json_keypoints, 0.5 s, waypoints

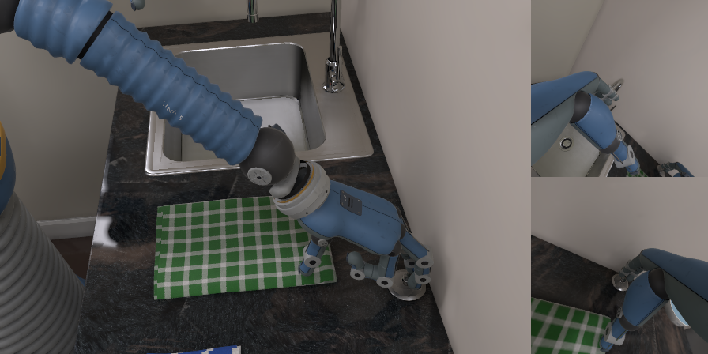R 924 -421 953, 2 -1 -100, 98 -20 2, 154, tips 26 -18 196, 42 168 198, 11 169 199, -19 64 107. L 630 76 1267, 62 -68 -39, -73 -69 3, 154, tips 26 17 196, 37 -167 199, 7 -168 200, -22 -169 194. Camera 744 -1052 1789, 3 73 -69, 100 -8 -5
{"right": {"points": [921.1, -420.0, 1072.8, 838.6, -403.8, 950.9, 1008.6, -438.7, 954.8], "thumb": [26.5, -17.6, 196.3], "index": [42.3, 167.9, 198.1], "middle": [11.2, 168.7, 199.3], "ring": [-18.6, 64.1, 107.0]}, "left": {"points": [555.3, 157.4, 1314.3, 566.9, 16.7, 1269.6, 693.3, 135.6, 1265.2], "thumb": [26.4, 17.3, 196.4], "index": [37.1, -167.0, 198.5], "middle": [7.0, -167.6, 199.6], "ring": [-22.1, -168.6, 193.6]}}

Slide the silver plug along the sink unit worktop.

{"right": {"points": [908.7, -418.3, 1073.0, 825.0, -401.9, 951.9, 995.1, -436.6, 954.2], "thumb": [26.3, -17.3, 196.4], "index": [40.8, 161.3, 199.5], "middle": [11.4, 168.0, 199.6], "ring": [-18.2, 64.1, 107.5]}, "left": {"points": [554.8, 157.6, 1314.4, 566.5, 16.9, 1269.7, 692.8, 135.9, 1265.4]}}
